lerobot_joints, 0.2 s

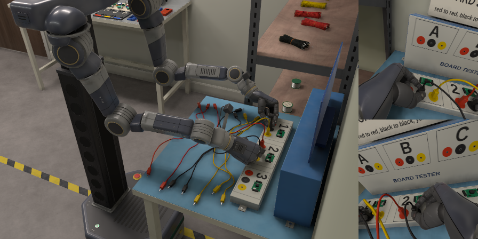R joints -24 24 20 68 25 -40 24, 623 -6 47, 19 73 -66, 96 -27 -2, 0, tips 17 37 123, 17 57 124, 7 45 62, -10 43 56, -22 42 51. L joints 2 17 7 75 34 -41 17, 621 154 48, 34 -67 -66, -90 -43 -3, 0, tips 18 -38 124, 17 -58 126, 7 -45 63, -10 -43 56, -22 -42 51. Torso joints 613. Base. Camera 850 -964 896, -39 70 -59, 89 45 -5
{"right_j1.pos": -23.8, "right_j2.pos": 24.1, "right_j3.pos": 19.8, "right_j4.pos": 67.7, "right_j5.pos": 24.6, "right_j6.pos": -40.3, "right_j7.pos": 23.7, "right_grip.pos": 0, "right_thumb_x.pos": 16.9, "right_thumb_y.pos": 37.5, "right_thumb_z.pos": 123.0, "right_index_x.pos": 16.8, "right_index_y.pos": 57.3, "right_index_z.pos": 124.2, "right_middle_x.pos": 6.8, "right_middle_y.pos": 44.7, "right_middle_z.pos": 62.3, "right_ring_x.pos": -10.0, "right_ring_y.pos": 42.8, "right_ring_z.pos": 56.0, "right_little_x.pos": -22.1, "right_little_y.pos": 42.0, "right_little_z.pos": 51.2, "left_j1.pos": 1.7, "left_j2.pos": 16.9, "left_j3.pos": 6.8, "left_j4.pos": 74.8, "left_j5.pos": 34.4, "left_j6.pos": -41.3, "left_j7.pos": 17.1, "left_grip.pos": 0, "left_thumb_x.pos": 17.8, "left_thumb_y.pos": -38.0, "left_thumb_z.pos": 123.8, "left_index_x.pos": 16.6, "left_index_y.pos": -57.5, "left_index_z.pos": 125.9, "left_middle_x.pos": 6.6, "left_middle_y.pos": -44.7, "left_middle_z.pos": 63.0, "left_ring_x.pos": -10.0, "left_ring_y.pos": -42.6, "left_ring_z.pos": 56.2, "left_little_x.pos": -21.6, "left_little_y.pos": -41.9, "left_little_z.pos": 51.3, "t1.pos": 613.3, "forward.pos": 0.0, "left.pos": 0.0, "turn_left.pos": 0.0}

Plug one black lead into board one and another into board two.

{"right_j1.pos": -23.7, "right_j2.pos": 24.0, "right_j3.pos": 19.7, "right_j4.pos": 66.2, "right_j5.pos": 24.4, "right_j6.pos": -40.3, "right_j7.pos": 23.4, "right_grip.pos": 0, "right_thumb_x.pos": 19.2, "right_thumb_y.pos": 67.4, "right_thumb_z.pos": 108.0, "right_index_x.pos": 22.4, "right_index_y.pos": 27.8, "right_index_z.pos": 108.3, "right_middle_x.pos": 6.7, "right_middle_y.pos": 44.7, "right_middle_z.pos": 62.2, "right_ring_x.pos": -10.1, "right_ring_y.pos": 42.9, "right_ring_z.pos": 55.6, "right_little_x.pos": -21.7, "right_little_y.pos": 42.0, "right_little_z.pos": 51.3, "left_j1.pos": 1.5, "left_j2.pos": 16.9, "left_j3.pos": 6.6, "left_j4.pos": 73.4, "left_j5.pos": 34.1, "left_j6.pos": -41.2, "left_j7.pos": 17.0, "left_grip.pos": 0, "left_thumb_x.pos": 19.8, "left_thumb_y.pos": -72.1, "left_thumb_z.pos": 106.1, "left_index_x.pos": 23.0, "left_index_y.pos": -22.5, "left_index_z.pos": 105.8, "left_middle_x.pos": 6.6, "left_middle_y.pos": -44.8, "left_middle_z.pos": 63.0, "left_ring_x.pos": -10.0, "left_ring_y.pos": -42.1, "left_ring_z.pos": 56.2, "left_little_x.pos": -21.2, "left_little_y.pos": -41.1, "left_little_z.pos": 51.1, "t1.pos": 611.9, "forward.pos": -0.2, "left.pos": 0.1, "turn_left.pos": 0.0}
